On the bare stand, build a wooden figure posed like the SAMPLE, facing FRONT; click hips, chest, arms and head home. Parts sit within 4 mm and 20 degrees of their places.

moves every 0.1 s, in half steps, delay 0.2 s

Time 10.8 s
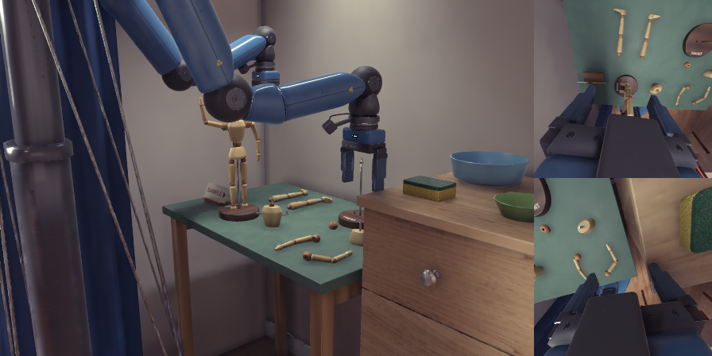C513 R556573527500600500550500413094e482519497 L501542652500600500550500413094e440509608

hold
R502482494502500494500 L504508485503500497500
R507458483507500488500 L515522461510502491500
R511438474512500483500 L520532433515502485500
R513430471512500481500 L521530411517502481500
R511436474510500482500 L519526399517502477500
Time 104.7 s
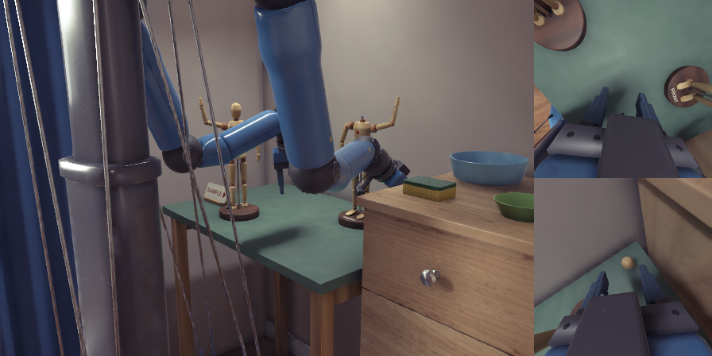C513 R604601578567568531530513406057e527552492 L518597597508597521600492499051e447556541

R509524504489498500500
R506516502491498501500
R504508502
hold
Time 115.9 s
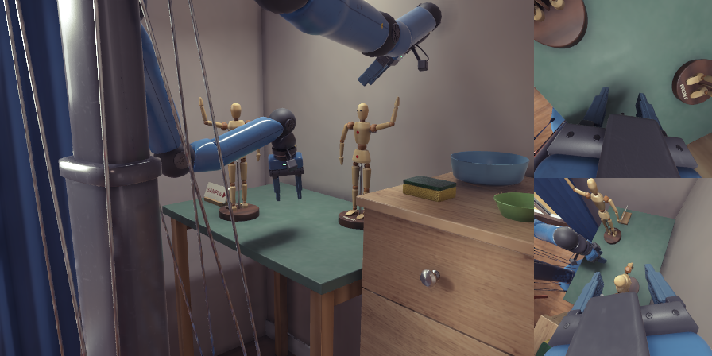C513 R572517608437572527540501592076e562488529 L517599595508597522600492497051e446557540

done
